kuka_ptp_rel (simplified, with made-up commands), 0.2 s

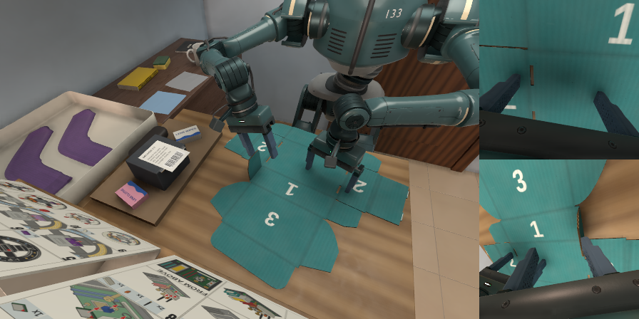R joints 73 41 -63 89 -90 87 -125, 523 -157 91, 8 38 -92, -17 -91 -39, 64. L joints 84 16 -90 85 -96 88 -130, 473 19 15, 1 0 -100, -34 -94 0, 109. Torso joints 361. Base. Camera 934 -7 526, -61 -32 -73, -41 91 -5

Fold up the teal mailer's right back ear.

R: PTP_REL {A1 0.69, A2 -2.75, A3 -1.05, A4 -0.87, A5 -1.44, A6 -0.08, A7 1.76}
R: GRIP(64.8)
L: PTP_REL {A1 0.13, A2 -0.07, A3 0.01, A4 0.25, A5 -0.01, A6 0.13, A7 0.32}
L: GRIP(110.0)
SET_base({forward 0.1, left 0.4, turn_left 0.06})
